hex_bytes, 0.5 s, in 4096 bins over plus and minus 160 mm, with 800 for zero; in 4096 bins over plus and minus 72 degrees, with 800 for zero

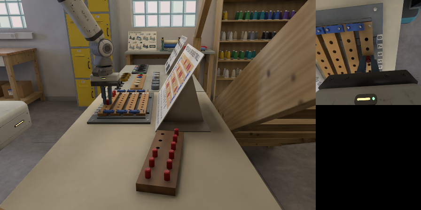R -218 304 867, 0 100 1, -100 0 2, 12. Camera 348, 0 35 94, 100 1 0

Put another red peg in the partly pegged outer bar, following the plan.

7F87F77FA800800800BFF
